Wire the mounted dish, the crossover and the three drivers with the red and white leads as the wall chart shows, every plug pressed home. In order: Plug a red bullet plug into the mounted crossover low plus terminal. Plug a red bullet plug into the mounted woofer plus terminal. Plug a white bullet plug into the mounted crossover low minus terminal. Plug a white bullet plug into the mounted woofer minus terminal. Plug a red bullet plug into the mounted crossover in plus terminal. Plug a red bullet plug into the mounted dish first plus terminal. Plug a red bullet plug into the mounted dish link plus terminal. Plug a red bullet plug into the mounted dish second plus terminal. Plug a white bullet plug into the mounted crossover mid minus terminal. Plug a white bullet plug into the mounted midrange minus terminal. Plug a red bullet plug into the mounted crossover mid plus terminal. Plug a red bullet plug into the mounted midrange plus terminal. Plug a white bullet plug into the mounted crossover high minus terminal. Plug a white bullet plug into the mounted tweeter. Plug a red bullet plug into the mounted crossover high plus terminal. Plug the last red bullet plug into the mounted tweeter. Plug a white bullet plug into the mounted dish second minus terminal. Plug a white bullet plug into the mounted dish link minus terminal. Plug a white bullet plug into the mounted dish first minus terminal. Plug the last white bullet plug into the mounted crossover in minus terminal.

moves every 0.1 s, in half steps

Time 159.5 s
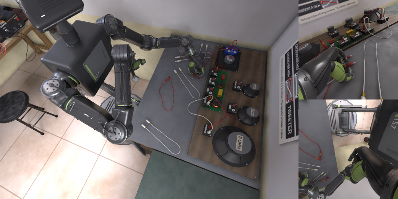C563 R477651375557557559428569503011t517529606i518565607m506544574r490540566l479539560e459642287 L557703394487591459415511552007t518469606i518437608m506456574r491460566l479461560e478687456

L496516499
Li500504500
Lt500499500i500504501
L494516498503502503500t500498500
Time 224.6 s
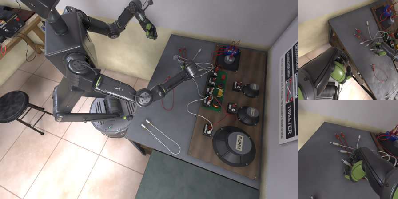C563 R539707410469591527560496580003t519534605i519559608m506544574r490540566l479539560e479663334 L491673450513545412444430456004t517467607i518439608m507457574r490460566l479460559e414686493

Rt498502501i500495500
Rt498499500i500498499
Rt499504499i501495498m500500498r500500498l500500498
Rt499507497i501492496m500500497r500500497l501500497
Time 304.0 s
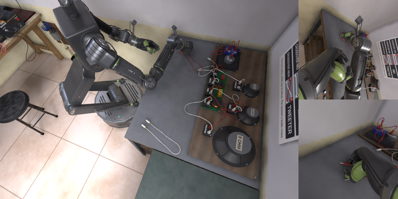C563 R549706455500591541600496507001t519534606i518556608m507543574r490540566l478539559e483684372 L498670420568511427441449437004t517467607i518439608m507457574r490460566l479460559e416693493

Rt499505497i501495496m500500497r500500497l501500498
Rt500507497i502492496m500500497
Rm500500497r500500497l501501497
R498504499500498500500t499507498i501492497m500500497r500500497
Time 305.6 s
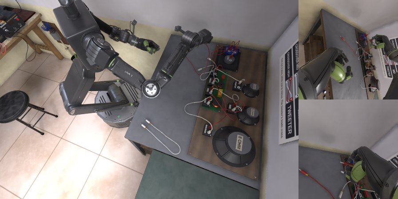C563 R564664421522594525572467561000t518535607i519555608m507545563r490542556l478542551e489657344 L498670420567511427441449438004t517467607i518439608m507457574r490460566l479460559e416693493

R540464402450514465500
R538488405447514466500t500505497r500500501
R535510413444514469500
R534528421440514472500
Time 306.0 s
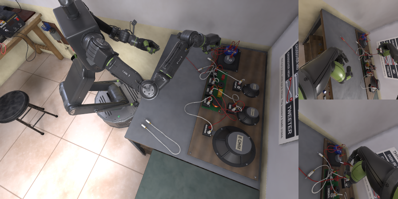C563 R574660399546588486570474566000t518534606i519555609m507545564r490543557l478542552e488651338 L498670420567511427441449438004t517467607i518439608m507457574r490460566l479460559e416693493

R530544430440514473500
R528556436440512473500t501506497i501495497r500500499
R522564444440506473500t501507497i501494497l501500499
R517562453441500476500t501508496i501493496m500500499
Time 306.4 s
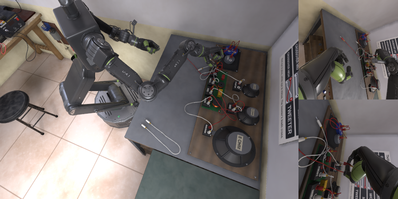C563 R581671383559562448572490569000t519535606i519555608m507545564r490543557l478542552e486653336 L498670420567511427441449438004t517467607i518439608m507457574r490460566l479460559e416693493

R510546470454498481500t501509496
R504524484471496486500t500506497i500495498r500501499
R500508496486496492500t500505497i501496498
R499502497m500500501r499500500
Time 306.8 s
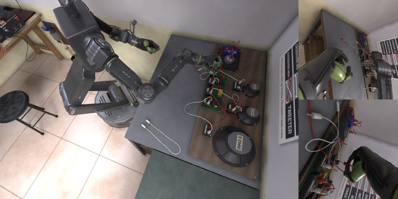C563 R583677378566541437569500572000t519535606i519555609m507545563r490543556l478542551e484655336 L498670420567511427441449438004t517467607i518439608m507457574r490460566l479460559e416693493

R498498499498500499500r500499501l500500501
hold
R497498501
hold
hold
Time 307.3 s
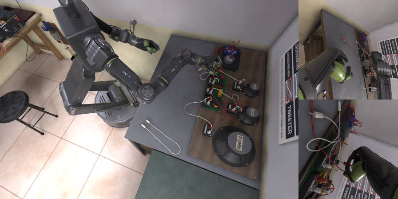C563 R583678378566541437569500572000t519535606i519555609m507545564r490542557l478542552e484656336 L498670420567511427441449438004t517467607i518439608m507457574r490460566l479460559e416693493

hold
R497510503499500493500
R497526503496500488500
R495536502496500490500
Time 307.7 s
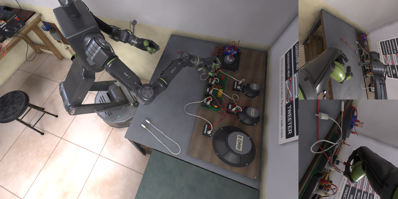C563 R583681378568536436569497572000t519535606i519555609m507545564r490542557l478542552e483658336 L498670420567511427441449438004t517467607i518439608m507457574r490460566l479460559e416693493

R497536501e497510503
R497530501m500500501e499506502
R497520501
R497514501
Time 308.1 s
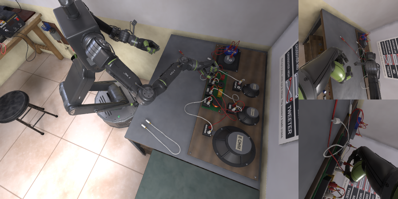C563 R583688378568535436569497572000t519535606i519555609m507545564r490542557l478542552e483660336 L498670420567511427441449438004t517467607i518439608m507457574r490460566l479460559e416693493

R498508499
R497508501
R497508501
hold
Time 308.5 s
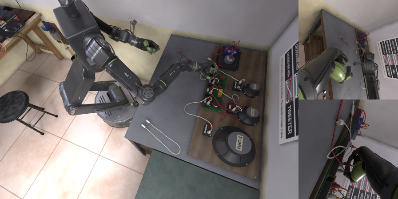C563 R583690378568535436569497572000t518535606i519555609m507545565r490542557l478542552e482661337 L498670420567511427441449438004t517467607i518439608m507457574r490460566l479460559e416693493

hold
Rt501506497m500500499
Rt501505498
Rt501506497i500495497r500501499
Rt502507497i501494497l500500499
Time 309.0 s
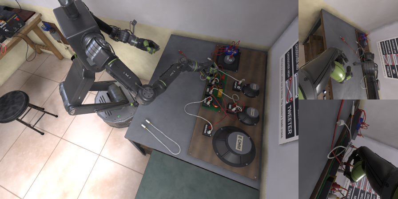C563 R583690378568535436569497572000t518535606i519555609m507545564r490543557l478542552e482661337 L498670420567511427441449438004t517467607i518439608m507457574r490460566l479460559e416693493

Rt502509495i502492495
R500504500t502514492i503487492l501500500
R500508500t502518489i503484489
R497512501
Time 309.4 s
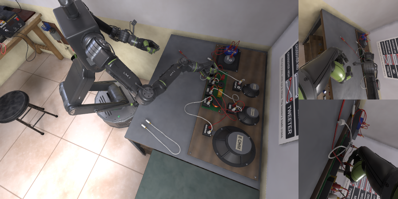C563 R583690378568535436569497572000t518535606i519555608m507545564r490543556l478542551e482661337 L498670420567511427441449438004t517467607i518439608m507457574r490460566l479460559e416693493

R497514503t503519489i504483489m500500499
R497516503t502518490i504482488
R499520502
R500522500
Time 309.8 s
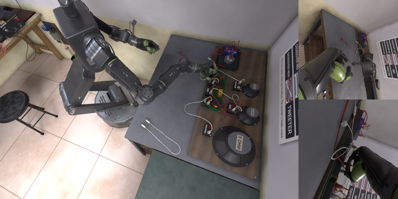C563 R583692378568534436569496572000t517536606i519555609m507545563r490543556l479542551e482662337 L498670420567511427441449438004t517467607i518439608m507457574r490460566l479460559e416693493

R500524500
R497524501
R495524502
R496522505
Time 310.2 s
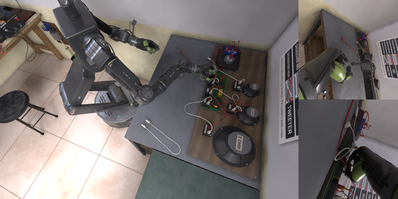C563 R583693378569534436569496572000t515536606i518555609m507545563r490543556l479542551e482663338 L498670420567511427441449437004t517467607i518439608m507457574r490460566l479460559e416693493

R498522506
R500524504
R501524503
hold
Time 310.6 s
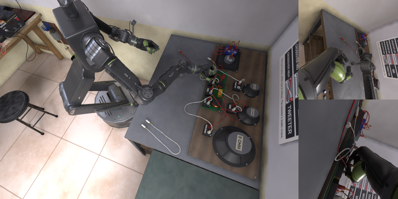C563 R583694378569534436569496572000t514536606i518555609m507545563r490543556l479542551e482663338 L498670420567511427441449437004t517467607i518439608m507457574r490460566l479460559e416693493

hold
R499508502t505516491i504483488m500500501
R497496501t505508496i502492494m500499505r500498504l501498502
R497494501t504500500i500502498m500499509r500496505l500499504
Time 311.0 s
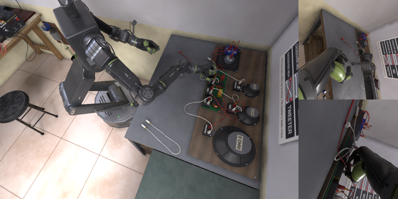C563 R583694378568535436569497572000t515536606i519556609m507544566r490542558l479541553e482663337 L498670420567511427441449437004t517467607i518439608m507457574r490460566l479460559e416693493

R495494502t503497501i500506499m499501508r500498505l500498505
R487486512t502496501i499506500m499500506
R479472520i499504500r500500502
R477460521t500499500r500500502l500500502
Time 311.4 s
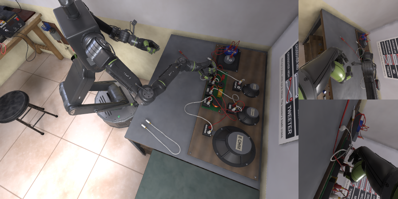C563 R580690380568535436569497572006t518532607i518562608m506544574r490540563l479539557e482662337 L498670420567511427441449437004t517467607i518439608m507457574r490460566l479460559e416693493

R477454521504500501500t500496500i500504500m500500501r500500502
R474448528524498510500i500503500r500500502l500500502
R465444538545496518500r500500502
R454452555553496524500
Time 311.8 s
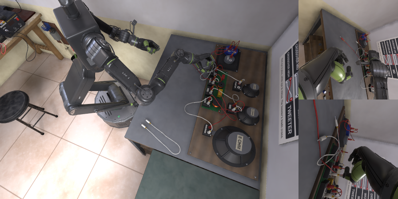C563 R574681387565554447569488572011t518529607i518565608m506544574r490540565l478539559e482658334 L498670420567511427441449438004t517467607i518439608m507457574r490460566l479460559e416693493

R450466566550496527500
R466480547531498519500
R487492516
hold
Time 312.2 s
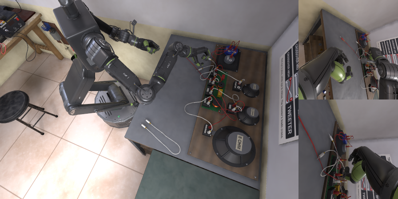C563 R568678396559570459570482570011t518529607i518565608m506544574r490540566l478539559e483657335 L498670420567511427441449438004t517467607i518439608m507457574r490460566l479460559e416693493

hold
hold
hold
R489500517510502508500
R479504537522502520500
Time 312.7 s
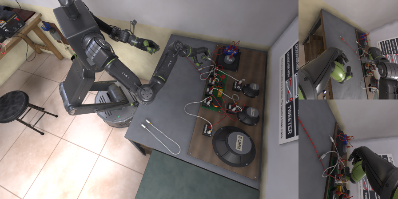C563 R567679398555574462571482568011t518529607i518565608m506544574r490540566l478539559e483657335 L498670420567511427441449438004t517467607i518439608m507457574r490460566l479460559e416693493

R465508559535502531500e514508523
R455510574544504541500
R450510586547506545500
R450512586548506545500
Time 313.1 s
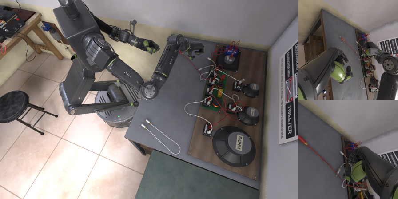C563 R556683415529595488579484560011t518529607i518565608m506544574r490540566l478539559e487661342 L498670420568511427441449437004t517467607i518439608m507457574r490460566l479460559e416693493

R453516580549506544500
R456518571549506544500
R463524560548504545500
R472530549547504543500
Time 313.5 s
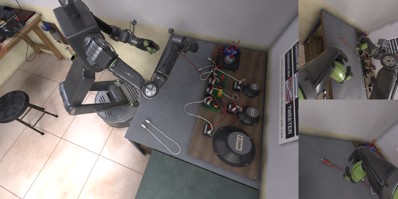C563 R547688430496597522585492552011t518529607i518565608m506544574r490540566l478539559e487668349 L498670420567511427441449438004t517467607i518439608m507457574r490460566l479460559e416693493

R482526529535504531500
R490518513522502520500
R495508507513502510500
hold
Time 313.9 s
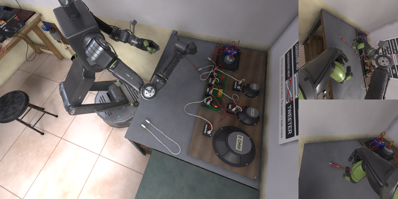C563 R545692434484591537587496549011t518529607i518565608m506544574r490540566l478539559e484672349 L498670420567511427441449438004t517467607i518439608m507457574r490460566l479460559e416693493

R497498501502500501500
hold
hold
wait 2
R487516521
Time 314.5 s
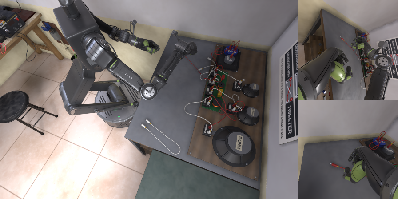C563 R545692434483591538587496549011t518529607i518565608m506544574r490540566l478539559e484672349 L498670420567511427441449438004t517467607i518439608m507457574r490460566l479460559e416693493

R479534541497500501500
R475544550
R478542545
R483542532
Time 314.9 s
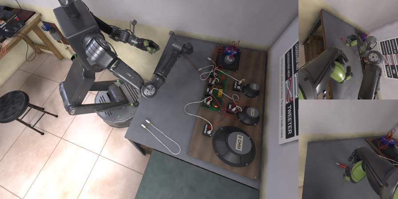C563 R540700443483591536587497549011t518529607i518565608m506544574r490540566l478539559e483677355 L498670420568511427441449438004t517467607i518439608m507457574r490460566l479460559e416693493

R490536515
R496528505
R497522501t500505500i500495500
R497514501
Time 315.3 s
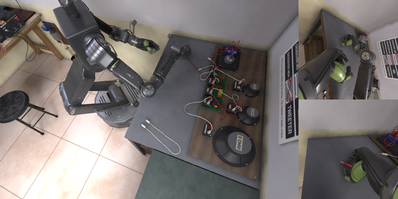C563 R539706445483591537587496549010t518529606i518564608m506544574r490540566l478539559e482680356 L498670420567511427441449437004t517467607i518439608m507457574r490460566l479460559e416693493

R497514501i500495500
Ri501495500
Ri501495500
Rt498502501i500495500
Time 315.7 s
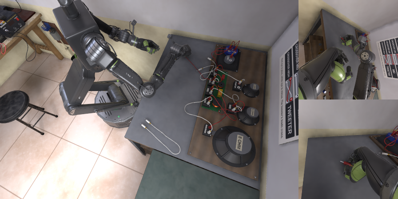C563 R539707445483591537587496549002t519533605i519557608m506544574r490540566l478539559e481680356 L498670420567511427441449437004t517467607i518439608m507457574r490460566l479460559e416693493

Rt498501501i499500500
R498512499t499501500i500498499m500500499
Rt499504498i501495497m500500497r500500497l501500498
Rt500506498i502492496
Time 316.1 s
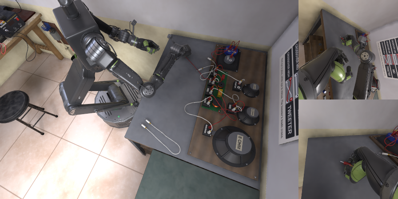C563 R539707445483591537587496549000t519535605i519556607m506544573r490540565l479539559e481680356 L498670420568511427441449437004t517467607i518439608m507457574r490460566l479460559e416693493

Rm500500497r500500497l501500497
Rt499507498i501492497m500500497r500500497
R497504497503500503500m500500497l500500498
R496490490514502508500m500500497r500500497l500500498
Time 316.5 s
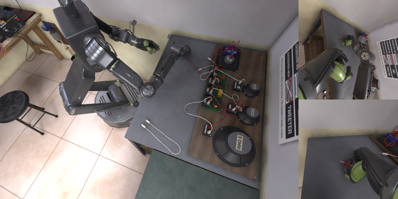C563 R539707445483591538587496549000t519535605i519555607m506544569r491540561l479539556e481680356 L498670420567511427441449438004t517467607i518439608m507457574r490460566l479460559e416693493

R492460477523500512500
R488414465527494513500t500506497i501494496m500500497r500501497l500501498
R485384457526488510500t500505498i501495497m500500497l500501498
R482376454522482509500t500506497i501494496m500500497l500501498
